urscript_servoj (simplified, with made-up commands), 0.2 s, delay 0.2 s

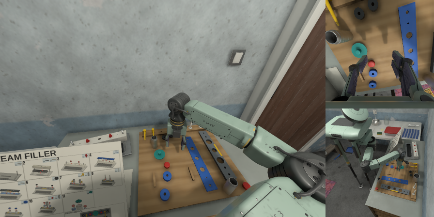R joints 81 98 -78 121 -77 96 56, 608 -132 890, 0 0 -100, -24 -97 0, 64. Torso joints 612. Base. Head -9 34. Camera 244 -13 1361, 82 -12 -55, -15 -99 0
servoj([1.4067, 1.7140, -1.3589, 2.1090, -1.3401, 1.6730, 0.9747])
rq_move(119)
set_torso([0.612])
set_base([0.000, 0.000, 0.0000])
set_head([-0.1501, 0.5879])

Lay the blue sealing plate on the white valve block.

servoj([1.5697, 1.6720, -1.3540, 2.0656, -1.3786, 1.7169, 0.5700])
